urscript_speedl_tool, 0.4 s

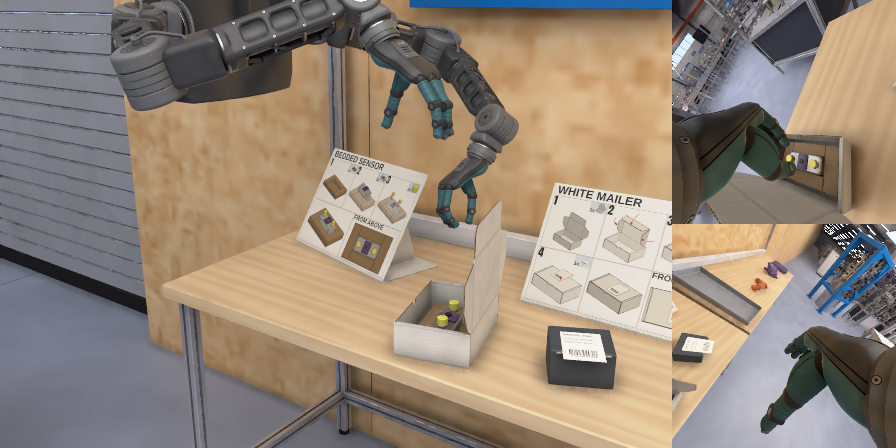R 124 232 1208, 0 100 0, 75 0 -66, 96, tips 15 -12 123, 21 106 124, 4 106 125, -13 107 122. L 261 516 1588, 12 98 -17, 96 -7 28, 26, tips 15 -27 125, 21 -67 126, 4 -68 125, -13 -68 122. Base. Camera 758, -1 31 95, 100 2 0

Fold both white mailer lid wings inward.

speedl(in_tool([0.000, 0.000, 0.000, 0.00, 0.00, 0.00]), a=5) # right
rq_move(0) # right
set_thumb([0.000, 0.000, 0.000]) # right
set_index([0.000, 0.000, 0.000]) # right
set_middle([0.000, 0.000, 0.000]) # right
set_ring([0.000, 0.000, 0.000]) # right
speedl(in_tool([0.033, 0.178, 0.007, 0.09, -0.02, 1.20]), a=5) # left
rq_move(186) # left
set_thumb([0.000, 0.000, 0.000]) # left
set_index([0.000, 0.000, 0.000]) # left
set_middle([0.000, 0.000, 0.000]) # left
set_ring([0.000, 0.000, 0.000]) # left
set_base([0.000, 0.000, 0.000])
